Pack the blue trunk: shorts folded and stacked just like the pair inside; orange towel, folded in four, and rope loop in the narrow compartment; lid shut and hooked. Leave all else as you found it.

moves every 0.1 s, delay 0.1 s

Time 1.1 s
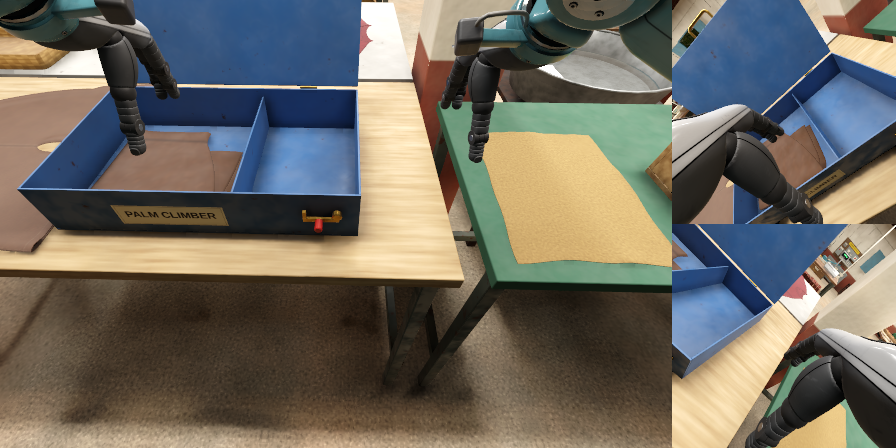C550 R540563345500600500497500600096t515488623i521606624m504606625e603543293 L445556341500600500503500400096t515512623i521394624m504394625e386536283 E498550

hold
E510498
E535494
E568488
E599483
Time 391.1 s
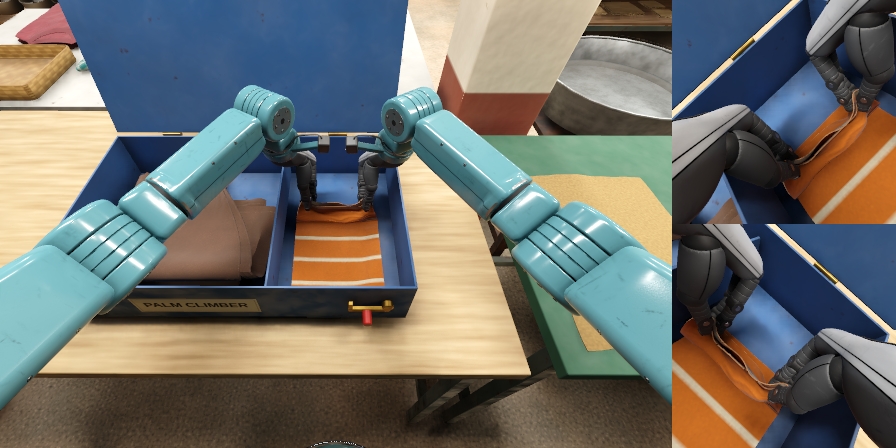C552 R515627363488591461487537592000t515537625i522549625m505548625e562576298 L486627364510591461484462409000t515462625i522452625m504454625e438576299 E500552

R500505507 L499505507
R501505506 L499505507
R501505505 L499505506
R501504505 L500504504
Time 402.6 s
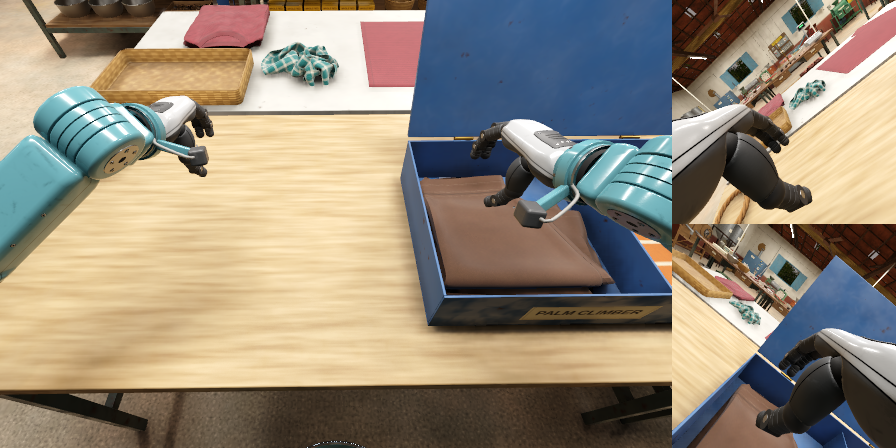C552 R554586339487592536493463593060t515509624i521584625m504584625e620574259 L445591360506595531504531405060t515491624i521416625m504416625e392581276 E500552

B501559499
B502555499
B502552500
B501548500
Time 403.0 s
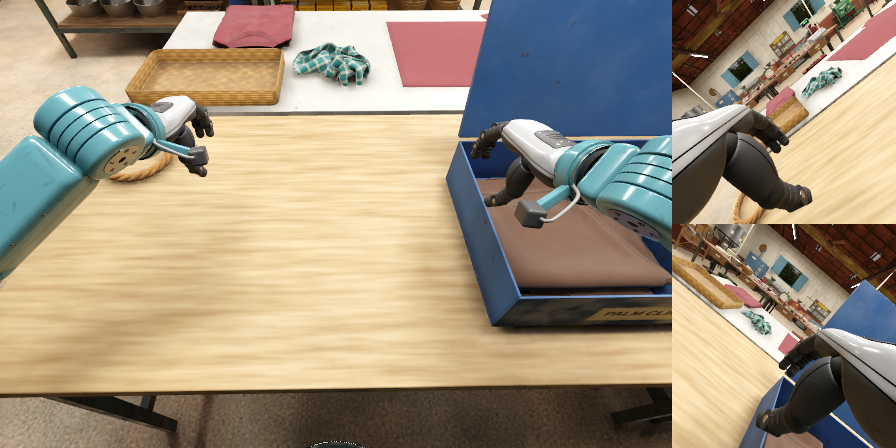C552 R554586339487592536493463593060t515509624i521584625m504584625e620574259 L445591360506595531504531405060t515491624i521416625m504416625e392581276 E500552

B501544499
B501540499
B501535500
B500530500
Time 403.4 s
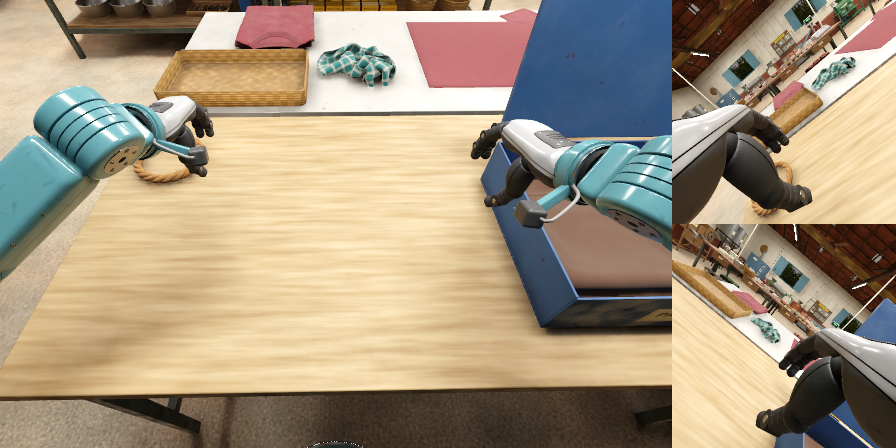C552 R554586339487592536493463593060t515509624i521584625m504584625e620574259 L445591360506595531504531405060t515491624i521416625m504416625e392581276 E500552

B500525499
B500520499
L501500500 B501515500
B501510500
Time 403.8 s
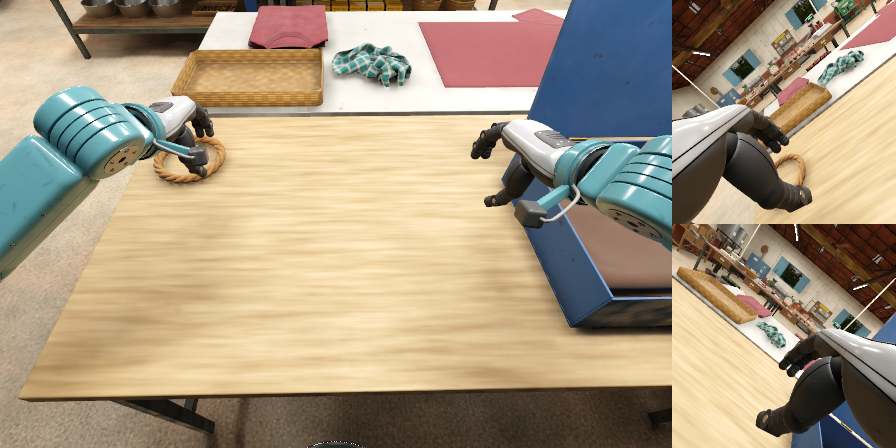C552 R554586339487592536493463593060t515509624i521584625m504584625e620574259 L445591360506595531504531405060t515491624i521416625m504416625e392581276 E500552

hold
hold
hold
hold
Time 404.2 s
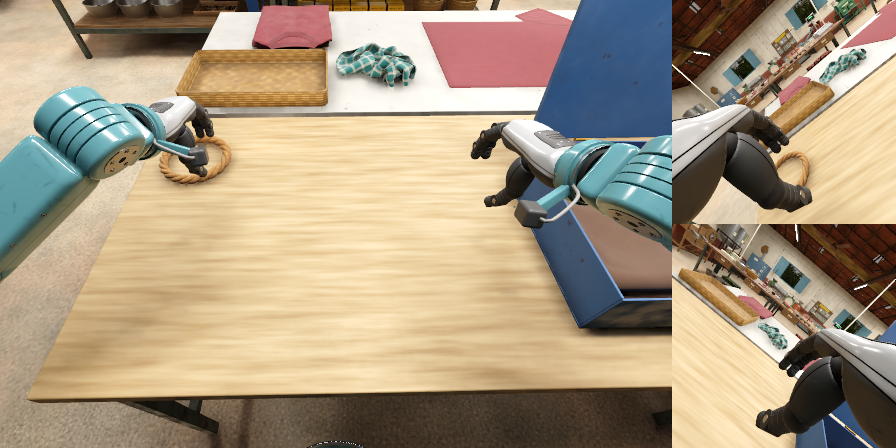C552 R554586339487592536493463593060t515509624i521584625m504584625e620574259 L445591360506595531504531405060t515491624i521416625m504416625e392581276 E500552

hold
hold
hold
L497501503
L492503507499500500500
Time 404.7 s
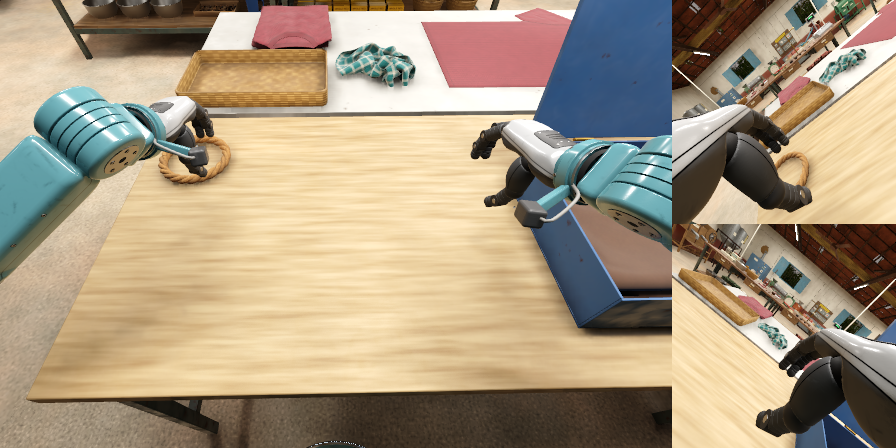C552 R554586339487592536493463593060t515509624i521584625m504584625e620574259 L445591360506595531504531405060t515491624i521416625m504416625e392581276 E500552

L487505511498499500500
L484506514497499501500
L481509516496499501500
L479511518496499501500
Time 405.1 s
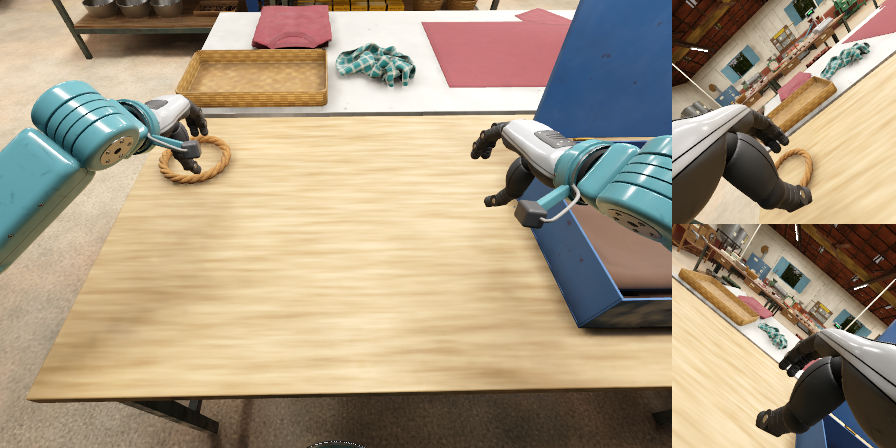C552 R554586339487592536493463593060t515509624i521584625m504584625e620574259 L440593364505596529504528404060t515491624i521416625m504416625e391580277 E500552

L479512519497499501500
L480513518497499501500
L481514517496499501500
L483515516496499501500
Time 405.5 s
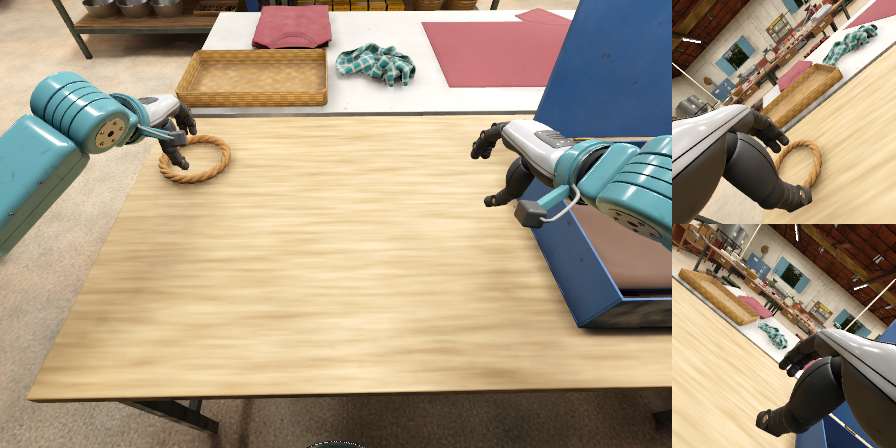C552 R554586339487592536493463593060t515509624i521584625m504584625e620574259 L431598372503597523505523403060t515491624i521416625m504416625e392578278 E500552

L484516515496499501500
L485517514497499501500
L486517513497498501500
L488518512496498501500
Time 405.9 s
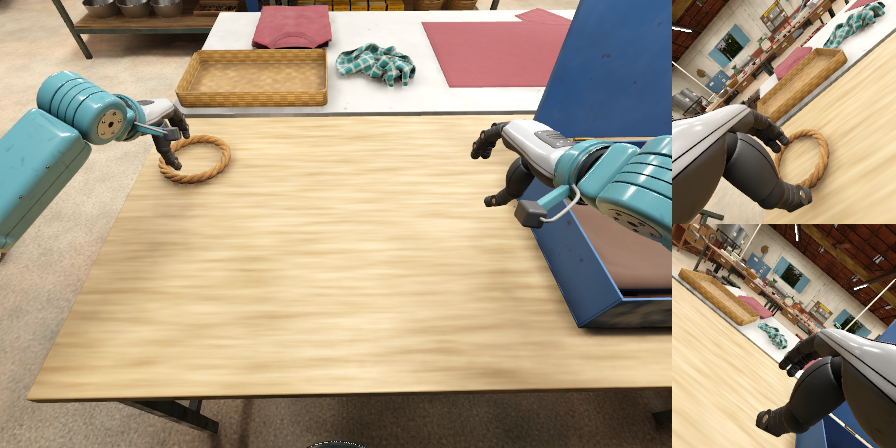C552 R554586339487592536493463593060t515509624i521584625m504584625e620574259 L424605378502598518506517402060t515491624i521416625m504416625e394577281 E500552

L490518512496499501500
L491518511496499501500
L492519510497499501500
L493520509497499501500
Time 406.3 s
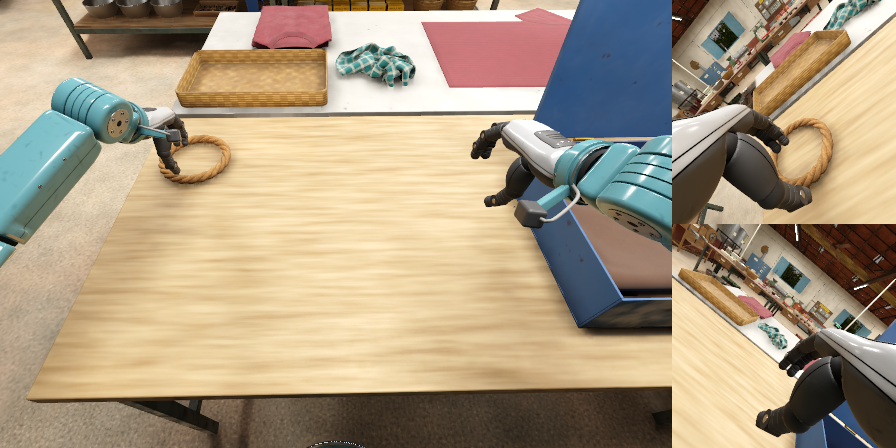C552 R554586339487592536493463593060t515509624i521584625m504584625e620574259 L420612383500599511508511401060t515491624i521416625m504416625e398577285 E500552

L494521508497499501500
L495522507497500500500
L496524507498500500500
L497525506498500500500
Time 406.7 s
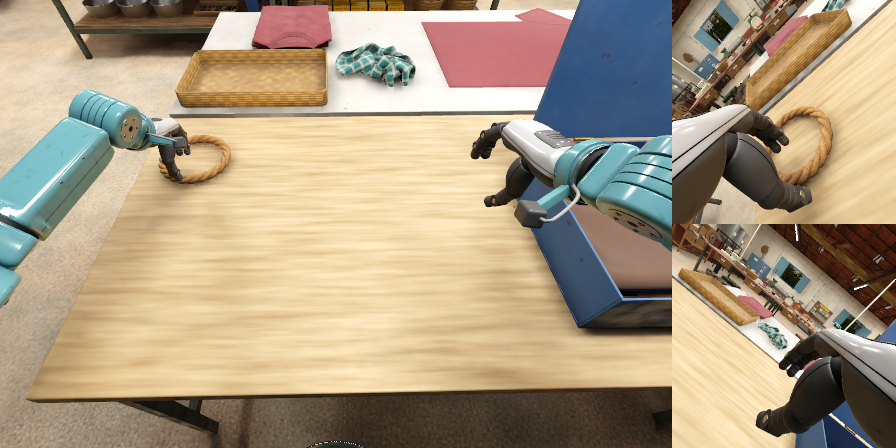C552 R554586339487592536493463593060t515509624i521584625m504584625e620574259 L417621386499600507509507401060t515491624i521416625m504416625e403577288 E500552

L497524505498500500500
L498521504498500500500
L499517502
L500512501499500500500
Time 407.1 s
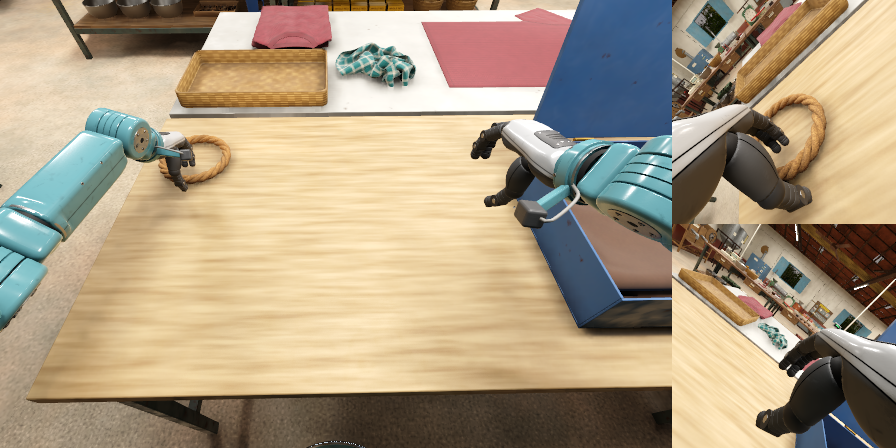C552 R554586339487592536493463593060t515509624i521584625m504584625e620574259 L416631388500600503509503400060t515491624i521416625m504416625e408577291 E500552

L500506500
hold
hold
L500500500t500493500i500505500m500505500
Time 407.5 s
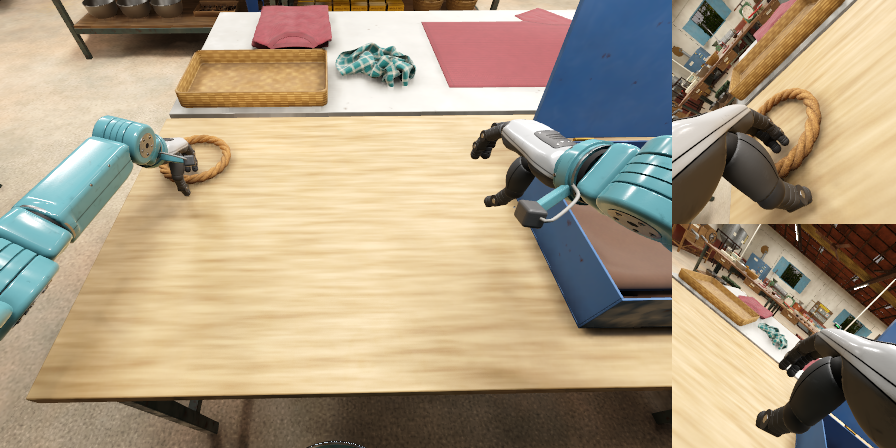C552 R554586339487592536493463593060t515509624i521584625m504584625e620574259 L416634388500600503509503400060t515491624i521416625m504416625e410577292 E500552

hold
Lt500494500i500505500m500505500
Lt500496500i500505500m500505500
Lt500496500i500505500m500505500
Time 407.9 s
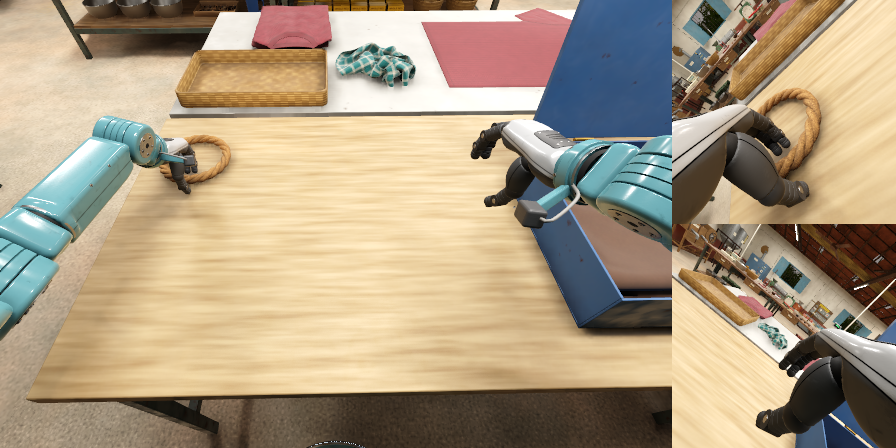C552 R554586339487592536493463593060t515509624i521584625m504584625e620574259 L416634388500600503509503400048t515484624i521421625m504421625e410577292 E500552

Li500505500m500505500
Lt500496500i500505500m500505500
Lt500496500i500505500m500505500
Lt500496500i500505500m500505500
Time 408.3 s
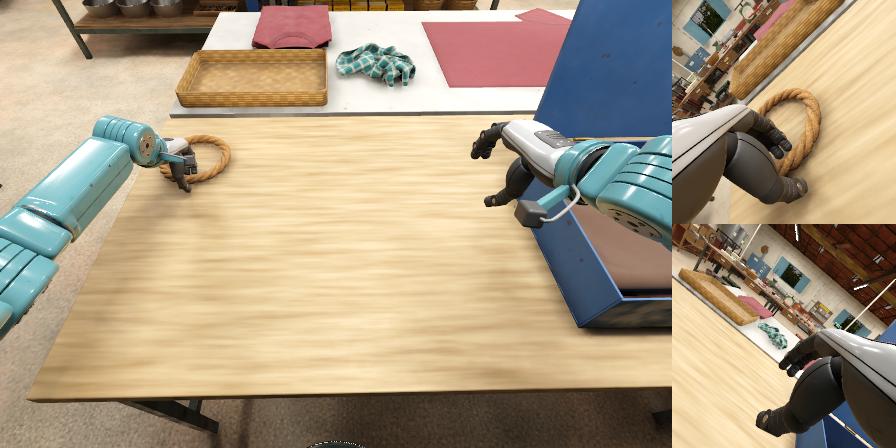C552 R554586339487592536493463593060t515509624i521584625m504584625e620574259 L416634388500600503509503400037t515480624i521427625m504428625e410577292 E500552

Lt500496500i500505500m500505500
Lt500496500i500505500m500506500
Lt500496500i500505500m500506500
Lt500496500i500505500m500506500
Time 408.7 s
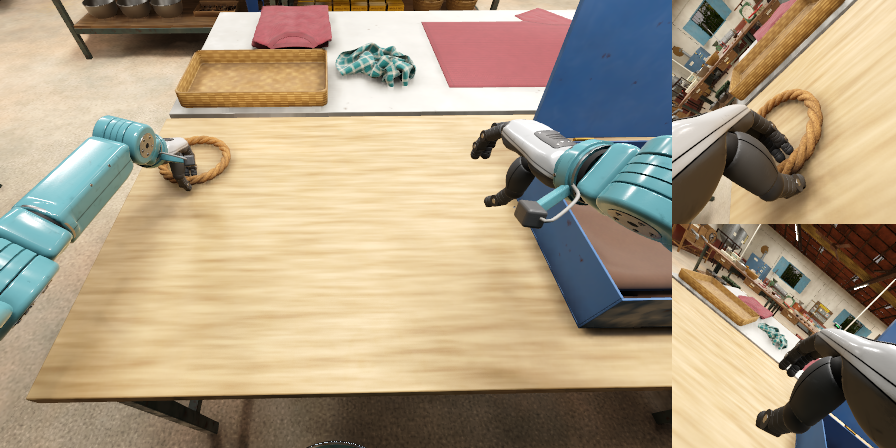C552 R554586339487592536493463593060t515509624i521584625m504584625e620574259 L416634389500600503509503400027t515475624i521433625m504434626e410577292 E500552

Lt500496500i500505500m500501500
Lt500495500i500505500
Lt500499499i500501499m500502499
Lt500491497i500506497m500505498
Lt501482494i499511495m500508497
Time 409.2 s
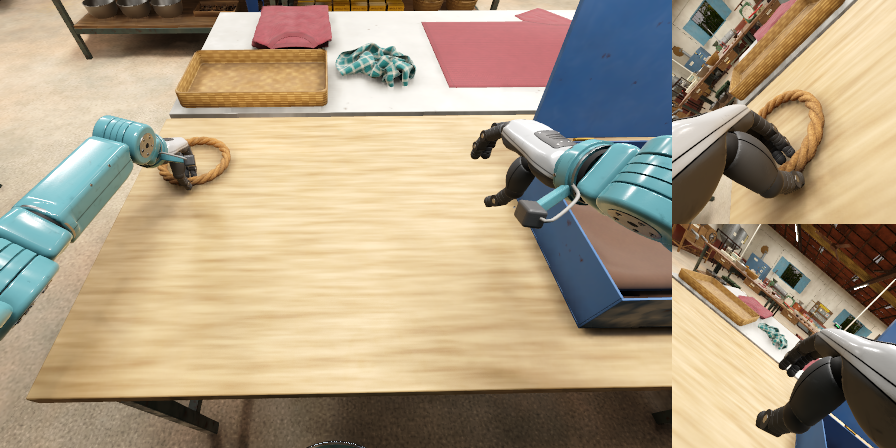C552 R554586339487592536493463593060t515509624i521584625m504584625e620574259 L416634388500600503509503400021t515473624i521437625m504437625e410577292 E500552

Lt502476492i499515495m500508497
hold
Lt502478493
hold
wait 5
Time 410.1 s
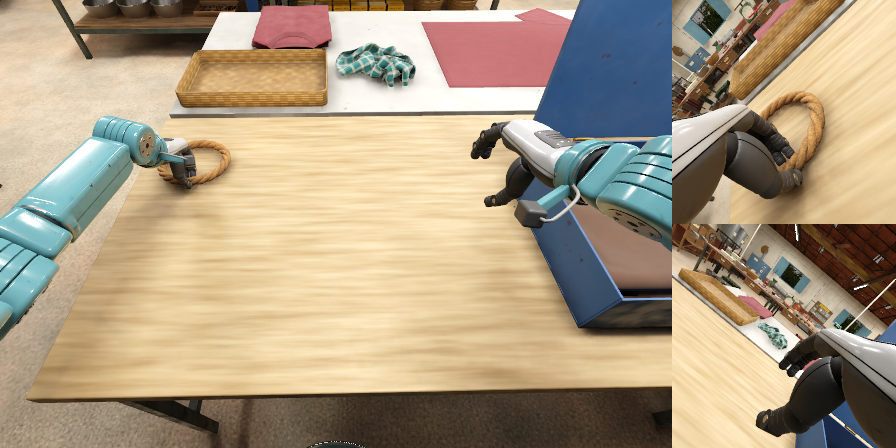C552 R554586339487592536493463593060t515509624i521584625m504584625e620574259 L416634388500600503509503400016t515470624i520439625m504439625e410577292 E500552

hold
hold
hold
hold
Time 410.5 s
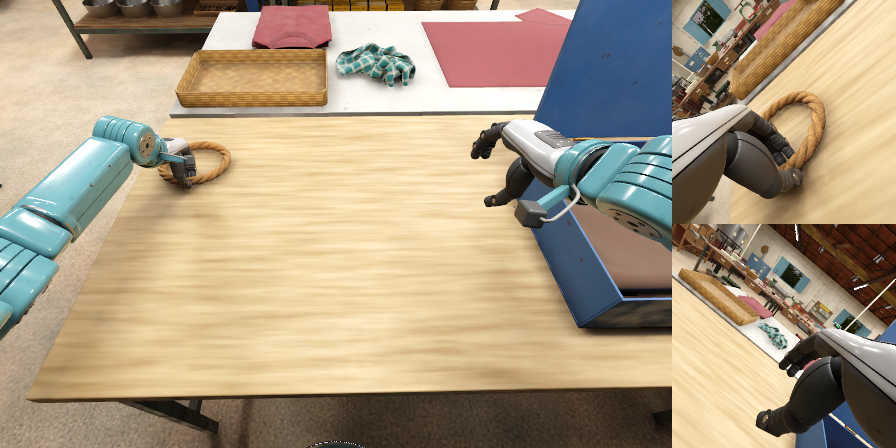C552 R554586339487592536493463593060t515509624i521584625m504584625e620574259 L416634388500600503509503400015t515469624i520440625m504439625e410577292 E500552

hold
hold
Lt501487496i500509497m501505498
hold
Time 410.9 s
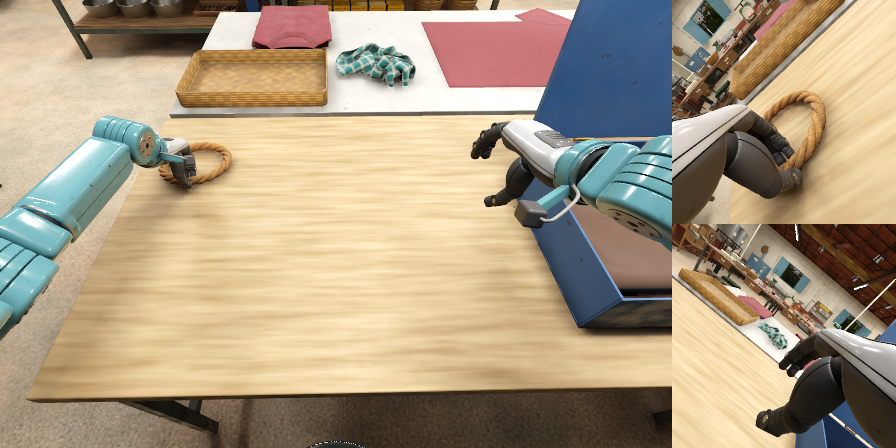C552 R554586339487592536493463593060t515509624i521584625m504584625e620574259 L416634388500600503509503400014t515469624i521440625m504439625e410577292 E500552

hold
Lm500504498
hold
hold
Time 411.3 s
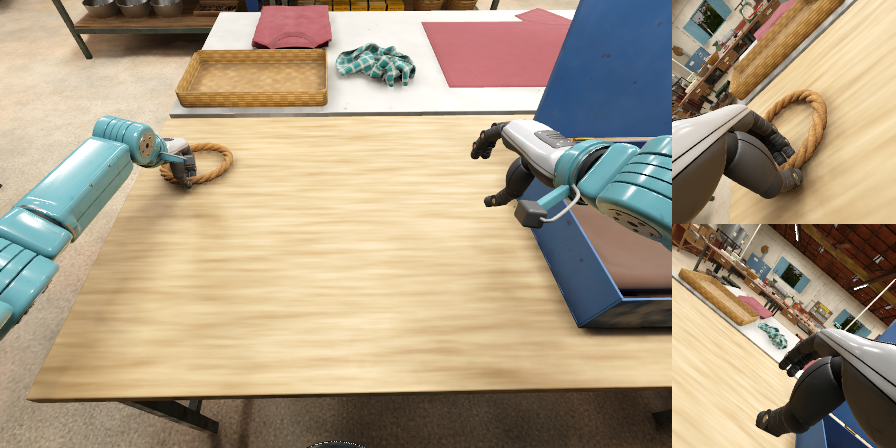C552 R554586339487592536493463593060t515509624i521584625m504584625e620574259 L416634388500600503509503400015t516469624i521440625m504439625e410577292 E500552

L500496500
L500491499
L500485499
L501480498
